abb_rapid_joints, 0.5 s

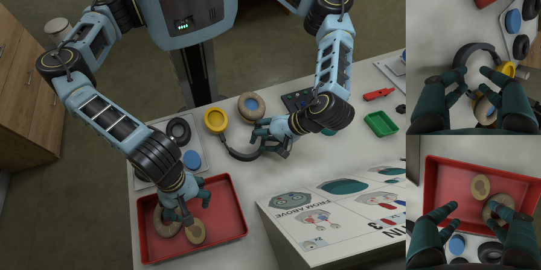R joints 97 33 -100 66 -87 77 -63, 629 -218 103, 19 2 -98, 10 -99 0, 52, tips 18 -34 131, 19 34 131, -19 33 131, -19 -33 131. L joints 81 20 -88 58 -62 86 -99, 515 39 59, -35 -46 -82, -58 -58 57, 20, tips 19 18 131, 19 -18 131, -19 -18 131, -19 18 131. Torso joints 620. Base. Camera 761 -156 626, -50 6 -86, 34 93 -13
T_ROB_R: MoveAbsJ [97.3,32.7,-100.4,65.8,-86.9,77.0,-62.9], vmax, fine, tool0;
T_ROB_R: g_MoveTo 52.0;
T_ROB_R: Set_thumb [18.5,-34.5,131.3];
T_ROB_R: Set_index [18.6,33.7,130.8];
T_ROB_R: Set_middle [-18.6,33.2,130.7];
T_ROB_R: Set_ring [-18.6,-33.3,131.0];
T_ROB_L: MoveAbsJ [81.3,20.2,-87.5,58.0,-61.6,85.6,-98.6], vmax, fine, tool0;
T_ROB_L: g_MoveTo 19.9;
T_ROB_L: Set_thumb [18.6,18.1,130.8];
T_ROB_L: Set_index [18.6,-18.0,131.4];
T_ROB_L: Set_middle [-18.6,-18.0,131.2];
T_ROB_L: Set_ring [-18.6,18.0,131.1];
Set_torso [619.6];
Set_base [0.0,0.0,0.0];

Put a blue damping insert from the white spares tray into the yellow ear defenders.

T_ROB_R: MoveAbsJ [99.4,42.8,-100.7,95.4,-84.5,84.1,-44.8], vmax, fine, tool0;
T_ROB_R: g_MoveTo 52.3;
T_ROB_R: Set_index [18.6,33.3,130.8];
T_ROB_R: Set_middle [-18.6,32.7,130.8];
T_ROB_R: Set_ring [-18.6,-33.7,131.0];
T_ROB_L: MoveAbsJ [80.7,20.2,-87.6,58.0,-61.8,84.9,-99.3], vmax, fine, tool0;
T_ROB_L: g_MoveTo 20.1;
T_ROB_L: Set_thumb [18.6,17.8,130.8];
T_ROB_L: Set_index [18.6,-17.9,131.4];
T_ROB_L: Set_middle [-18.6,-42.2,134.9];
T_ROB_L: Set_ring [-18.6,18.4,130.7];
Set_base [0.0,-0.1,0.0];
